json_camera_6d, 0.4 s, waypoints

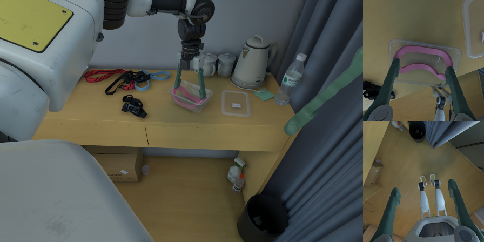R 202 40 224, 0 72 70, 67 52 -53, 124. L 35 -130 808, 1 72 69, 80 41 -44, 117. Camera 540, 0 -72 -69
{"right": {"position": [0.202, 0.040, 0.224], "rotation": [0.739, -0.470, 0.482, 0.674, 0.515, -0.530], "gripper": 0.124}, "left": {"position": [0.035, -0.130, 0.808], "rotation": [0.602, -0.554, 0.575, 0.799, 0.412, -0.439], "gripper": 0.117}}

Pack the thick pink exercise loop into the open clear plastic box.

{"right": {"position": [0.203, 0.039, 0.226], "rotation": [0.739, -0.469, 0.484, 0.674, 0.514, -0.531], "gripper": 0.124}, "left": {"position": [0.034, -0.114, 0.825], "rotation": [0.602, -0.552, 0.577, 0.799, 0.414, -0.437], "gripper": 0.119}}
